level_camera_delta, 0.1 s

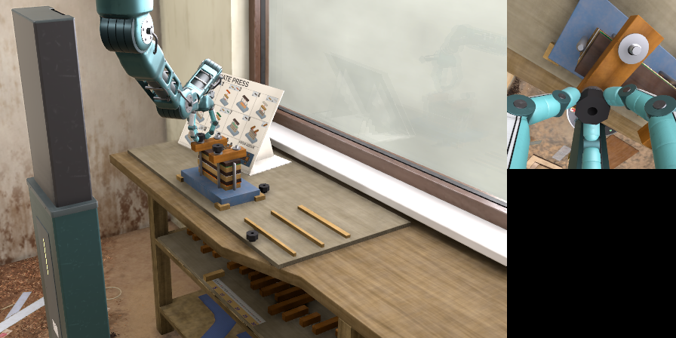R -184 730 2140, -1 100 -1, 60 0 -80, 29, tips 0 -22 152, 20 11 152, -20 12 152. Base. Camera 926, 0 37 93, 100 0 0

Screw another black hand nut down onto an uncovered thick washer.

R500499499500554499485t500526486i469482479m531482479 B500500500
